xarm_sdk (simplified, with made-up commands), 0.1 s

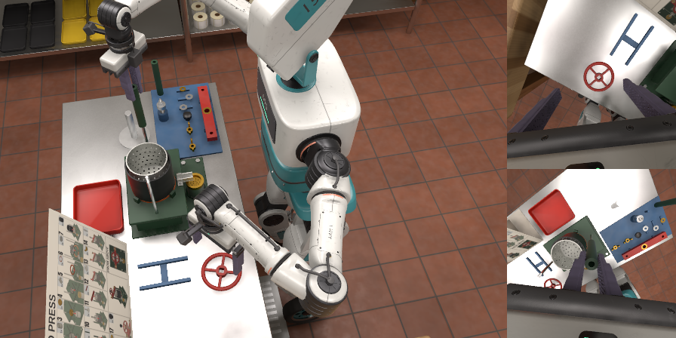R 485 -142 382, 0 0 -100, -66 -75 0, 23. L 340 300 205, 0 0 -100, 62 -79 0, 128. Base. Camera 387 879 1409, -13 -56 -82, -98 22 1
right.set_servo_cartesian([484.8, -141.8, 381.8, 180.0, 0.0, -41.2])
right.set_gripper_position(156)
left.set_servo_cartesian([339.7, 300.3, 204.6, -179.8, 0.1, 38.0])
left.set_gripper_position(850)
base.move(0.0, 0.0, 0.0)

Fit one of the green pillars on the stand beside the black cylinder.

right.set_servo_cartesian([484.5, -141.6, 379.2, 180.0, 0.0, -41.1])
right.set_gripper_position(96)
left.set_servo_cartesian([339.7, 300.1, 204.7, -179.9, 0.1, 38.0])
